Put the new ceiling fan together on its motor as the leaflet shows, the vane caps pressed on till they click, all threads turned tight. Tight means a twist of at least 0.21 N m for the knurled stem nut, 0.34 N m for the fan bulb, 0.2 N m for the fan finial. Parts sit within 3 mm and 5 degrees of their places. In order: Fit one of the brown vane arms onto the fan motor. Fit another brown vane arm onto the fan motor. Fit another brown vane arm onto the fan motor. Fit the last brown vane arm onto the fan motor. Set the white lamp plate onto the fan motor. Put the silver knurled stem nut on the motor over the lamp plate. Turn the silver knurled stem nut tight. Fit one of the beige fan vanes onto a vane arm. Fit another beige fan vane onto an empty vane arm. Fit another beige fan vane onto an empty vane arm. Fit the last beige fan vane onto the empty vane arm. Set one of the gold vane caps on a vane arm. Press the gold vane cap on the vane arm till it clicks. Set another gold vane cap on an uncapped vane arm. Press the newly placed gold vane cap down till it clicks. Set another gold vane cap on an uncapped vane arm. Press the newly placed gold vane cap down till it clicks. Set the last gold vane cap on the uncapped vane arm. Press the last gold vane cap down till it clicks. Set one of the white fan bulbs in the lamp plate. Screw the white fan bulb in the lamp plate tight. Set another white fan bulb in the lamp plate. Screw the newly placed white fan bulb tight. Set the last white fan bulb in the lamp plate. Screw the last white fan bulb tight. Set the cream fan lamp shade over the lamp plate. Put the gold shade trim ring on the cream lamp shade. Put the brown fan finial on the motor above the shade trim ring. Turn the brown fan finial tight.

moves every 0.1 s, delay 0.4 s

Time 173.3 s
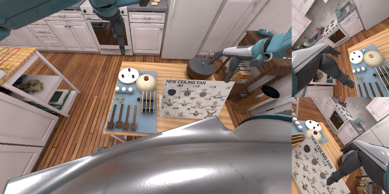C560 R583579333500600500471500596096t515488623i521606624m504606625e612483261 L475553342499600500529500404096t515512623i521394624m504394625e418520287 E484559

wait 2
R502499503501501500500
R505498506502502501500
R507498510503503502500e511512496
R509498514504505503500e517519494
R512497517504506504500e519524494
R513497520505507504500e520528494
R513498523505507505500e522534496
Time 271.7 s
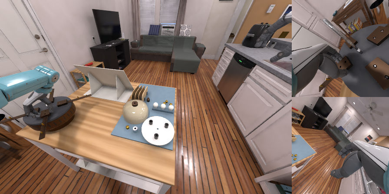C540 R597519334501594534503466594059t515509624i521584625m504584625e631530253 L362600338504599490584502554034t514478624i520429625m504429626e394542285 E500539

hold
hold
hold
hold
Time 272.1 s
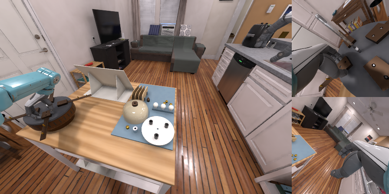C540 R597519334501594534503466594059t515509624i521584625m504584625e631530253 L362602338504599490584502554034t514478624i520429625m504429626e395543286 E500539

hold
R494508500499499500500t500507500i500494500m500495500 Lt501486497i500508498m500506498
R485518501498498501500t500512500i500489500m500489500 Lt500499500i500501500m500501500
R474532502496497501500t500513500i500488500m500488500 Lt500501500i500499500m500499500
R466543502494495502500t501503500i500498500m500499500 L500499500t500501500i500498500m500498500
R460550502493494502500t501509498i500494499m500498499 L501490500t500502500i500498500m500498500
R458552502493494502500t500502500i500497500m500497500 L503481500500502500500t500502500i500498500m500497500
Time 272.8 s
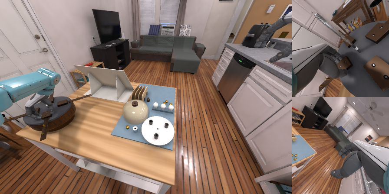C540 R595522334501594533502467594054t515512624i521581625m504581625e631531253 L362602338504599490584502554035t514479624i520429625m504429626e394543286 E500539

R457553502493494503500t500504500m500496500 L514478501501508499500t500506500i500493500m500494500
R457553502493494503500t501510498i500492499m500494499e493508517 L527481501501515498500t500505500i500495500
R457554502493494502500t500499500i500501500m500501500 L539484500501522498500t500503500m501497499
R457553502494494502500i500501500m500500501 L547486500502526497500t501501500e485486484
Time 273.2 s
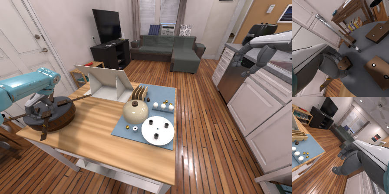C540 R580540335497597525496475597036t515523624i521572625m504575625e630535256 L362599338504599490584502554040t515481624i520426625m503426626e393541285 E500539

R457554503493495503500m500501501 L551487501502528496500i501500500e490487488
R458554503493495503500 L552488501502528496500e494490492
R458554503493494502500 L552488501502528497500
R458553502494494502500 L551488501502529496500
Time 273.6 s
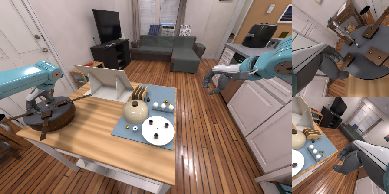C540 R562563335492599514488485598027t516528623i521568625m504570625e626539265 L375592338504599491595499531049t514485624i520421625m504421626e386536278 E500539

R459551502494494502500 L551487501502529496500
R463548502495495502500 L551488501501528496500
R476539501497497502500 L552488501501528496500e506492505
R490529500e493513503 L552488501502528496500e507490505
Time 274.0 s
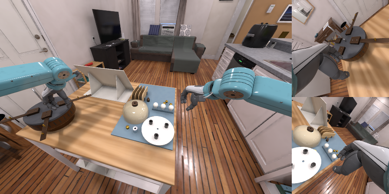C540 R543586336488599503480495598032t515523624i521570625m504571625e617549277 L397586339504600492599495489049t515486624i521421625m504421625e385532276 E500539

R498515500 L551490500502529497500
R500504500500500500500 L551494500502529496500
L550502501502529496500
L550508502502529496500
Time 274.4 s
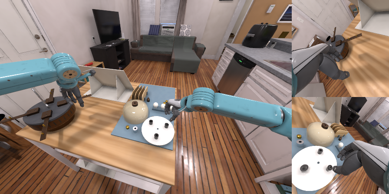C540 R531603336486599496475500597033t515523624i521570625m504571625e611556282 L416582339506600492588491454049t515486624i521421625m504421625e386530277 E500539

L551513501502528496500e512503511
L550516501502528496500
L549517501502528496500
L549518501502528496500
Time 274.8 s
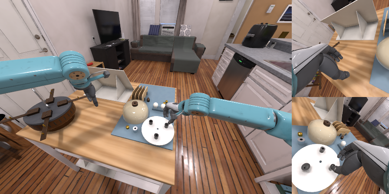C540 R530608336486599495474501597033t515523624i521570625m504571625e610558282 L441580340507599493556490418049t515486624i521421625m504421625e391530282 E500539

L549517501503528496500
L549517501503528496500e518512513
L549517501502528496500e520511513
L549518502502528497500e524512514
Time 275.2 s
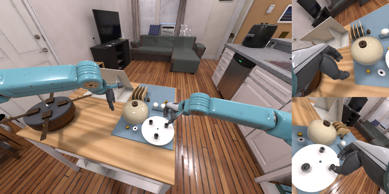C540 R530608336486599496475501597033t515523624i521570625m504571625e610558282 L459586341509599492522490403049t515486624i521421625m504421625e396532286 E500539

L549518502502528497500e526514513
L549518501502528496500e527515512
L545516501502526496500
L538517501502522497500
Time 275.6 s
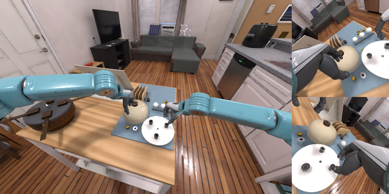C540 R530607336486599496475501597033t515523624i521570625m504571625e610557282 L483594341510599491475493403049t515486624i521421625m504421625e406538293 E500539

R500500500 L524518501502514498500
L510520500501506499500
L502514500
hold
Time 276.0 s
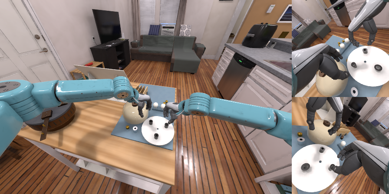C540 R530607336486599496475501597033t515523624i521570625m504571625e610557282 L503601341510599489439498421049t515486624i521421625m504421625e419544298 E500539

hold
hold
hold
R500506500 L499506500t500495500i500505500m500505500
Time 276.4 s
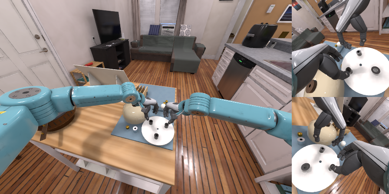C540 R530607336486599496475501597033t515523624i521570625m504571625e610558282 L508607342510599489432499426049t515486624i521421625m504421625e421548299 E500539

R500512500 L500513500
R500518500 L500518500t500495500i500505500
R501520501 L500519500t500495500i500505500m500505500e502508499
R501521500 L500520500t500496500e502508499
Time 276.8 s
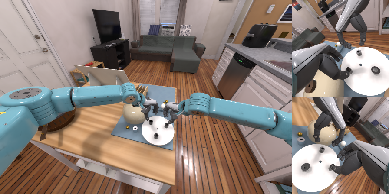C540 R530608336485599496475500597033t515523624i521570625m504571625e610558282 L508608342511599489432499426049t515486624i521421625m504421625e421548299 E500539

R500520500 L500520500t500498500i500502500m500501500e502510499
R500518500 L500519499t500491498i499506499m500503499e502510499
R500515500 L499515500t500498500i500502500m500501500
R500509500 L500509500t500491498i500506499m500503499
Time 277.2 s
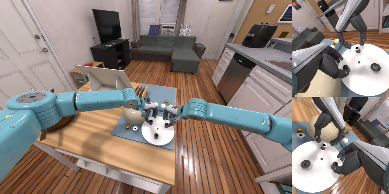C540 R530616336485599496475501597033t515523624i521570625m504571625e609562282 L508616342511599489432499426035t515479625i521429625m504428625e422553298 E500539

Lt500503501i500497501m500499501
Li500497500
hold
hold
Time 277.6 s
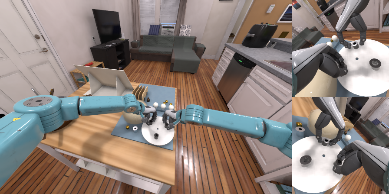C540 R530622336486599496474501597033t515523624i521570625m504571625e609564281 L508622341511599489433499426028t515474624i521432625m505430625e423556298 E500539

Rt500504500i500496500m500495500 Lt500494500i500504500m500505500
Lt500494500
Rt500504500m500495500 Lt500494500m500505500
Rt500503500i500496500m500495499 Lt500495500i500504500m500505500
Rt500503501i500496501m500495500 Lt499500500i500504500m500505500
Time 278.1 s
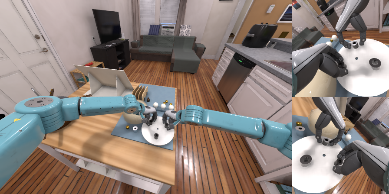C540 R530623336485599496474501597032t515523624i521570625m504571625e609565281 L508623341511599489432499426032t515476625i521430625m505430625e423556298 E500539

Rt500503500i500496500m500495500 Li500504500m500505500
Rt500504500i500495500m500498500 Li500505500m500500499
Rt500501500i500494500m500501500 Li500505500
Ri500499500m500499500 Li500505500
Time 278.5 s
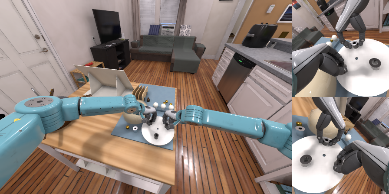C540 R530623336485599496475501597022t515527624i521565625m504564625e609565281 L508623341511599489432499426020t516470625i521435625m505436626e423556298 E500539

Rt500509498i500495498m500495499 Lt501491498i500503499m500504500
R500500500t501517495i499491496m500493498 Lt501485496i499506497m500506499
Rt501514496i499492497m500495498
Rt501515495i499491497m500495498 Lt501485496i499508497m500505498
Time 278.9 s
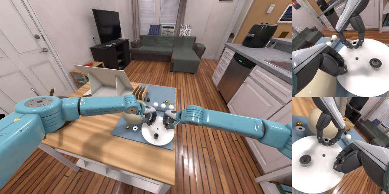C540 R530623336485599496475501597018t515529625i521561626m504562626e609565281 L508623341511599489432499426019t515472625i521439626m505437625e423556298 E500539

Lt501484495i500510497m500506498
hold
hold
R500493500 L500493500m500507498
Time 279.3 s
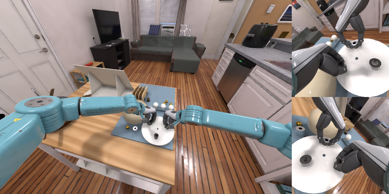C540 R530623336486599496474501597015t515531624i521560625m504561626e609565281 L508623341511599489432499426015t515469624i521440625m504438625e423556298 E500539

R500484500 L499484500
R499472499 L498472499
R498463497 L497464497
R496458496t501516495i499490496m501493497e502479505 L495457496t502483495i499511496m501507497e489475500
R494455495t502518494i499488496e500477506 L494454495500499500500t502481493i498512495m501508496e488473499
R493453495500499500500t502521493i499487495m501492496e499477506 L493453495t502478493i498513495m501509496e488473497
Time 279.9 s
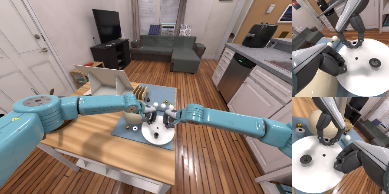C540 R530620336485599496475501597015t515531624i521560625m504561626e609564281 L508620341511599490432500426015t515469624i522440625m504438626e422555298 E500539

R493453494e498478506 L493454494e489474497
R494453494e497478507 L493453494e490475496
R493453494e495477507 L493453494e491476495
R493453495e494476507 L492453495e493476495
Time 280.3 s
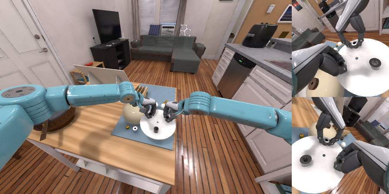C540 R528603334485599496475500597015t515531624i521560625m504561625e610556283 L506603340511599490433500426015t515469624i522440625m504439625e418545298 E500539

R493454494e493476506 L492453494e494477495
R494454495e492477506 L493454495e495478494
R493453495500499500500e492476505 L492453495500499500500
R491455492e490475505 L490454492
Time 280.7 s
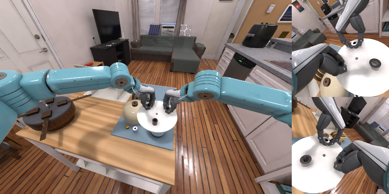C540 R525580332485599496474500596015t515531624i521560625m504561625e607544287 L503581337511599490433500426014t515469624i521440625m504439625e413532296 E500539

R487458489 L486457489
R481468485 L480468485
R477480482 L475480482
R479490483 L477491484
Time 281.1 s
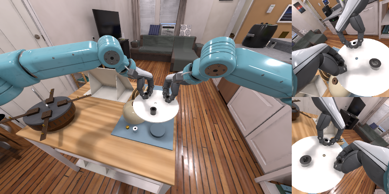C540 R522560329485599496473500596015t515531624i521560625m504561625e603533289 L499561334511599490434500425014t515469624i521440625m504439625e411522293 E500539

R484496488 L483496489
R493500494 L492500494
hold
hold
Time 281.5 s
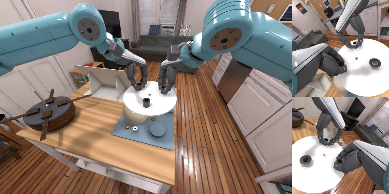C540 R514549322485599496473500596015t515531624i521560625m504561625e596526292 L491549328511599490434500425014t515469624i521440625m504439625e403519287 E500539

hold
hold
B500506500
B500516500
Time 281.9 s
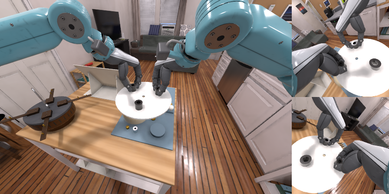C540 R511548320486599496473500596015t515531624i521560625m504561625e594525293 L488548325511599490434500425014t515469624i521440625m504439625e401519286 E500539

B500528501
R497500500 B500538501
R498500500500500500500 B500547501
B500555501
B500560501
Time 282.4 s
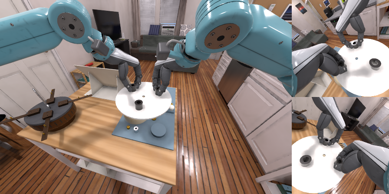C540 R511548320485599496473500596015t515531624i521560625m504561625e591526293 L488548325511599490434500425014t515469624i521440625m504439625e398519286 E500539

B500563501
B500564501
B501563501
B501560501
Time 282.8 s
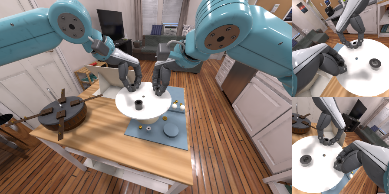C540 R511548320485599496472500596015t515531624i521560625m504561625e590526293 L488549325511599490434500425014t515469624i521440625m504439625e397519286 E500539

B500555500
L500499500 B500548500
B500539501
B500530501
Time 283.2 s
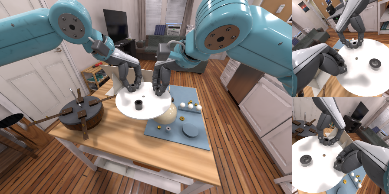C540 R511548320485599496472500596015t515531624i521560625m504561625e591526293 L488549325511599490434500425014t515469624i521440625m504439625e398520286 E500539

B500519500
B500508500
B503505500
Lt501479492m501510495 B508512500
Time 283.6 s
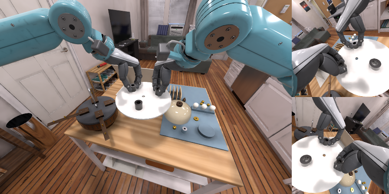C540 R511548320485599496472500596015t515531624i521560625m504561625e593526293 L488549325511599490434500425014t515469624i521440625m504439625e400520286 E500539

B513523500
B518533501
B523541501
B528547500
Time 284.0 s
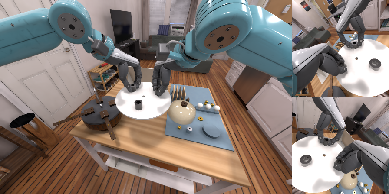C540 R511548320485599496472499596015t515531624i521560625m504561625e592526294 L488548325511599490434500425014t515469624i521440625m504439625e399520287 E500539

B530552500
B531555500
B532556500
B532555501
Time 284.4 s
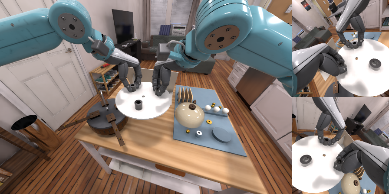C540 R511548320485599496472500596015t515531624i521560625m504561625e594526293 L488548325511599490434500425015t515469624i521440625m505439625e401520287 E500539

B530552501
B527547500
B524541500
B520533500
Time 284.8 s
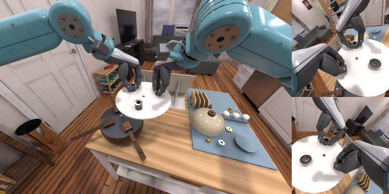C540 R511548320485599496472500596015t515531624i521560625m504561625e591526295 L488548325511599490434500425015t515469624i521440625m505439625e398519288 E500539

B515525500
B509516500
hold
hold
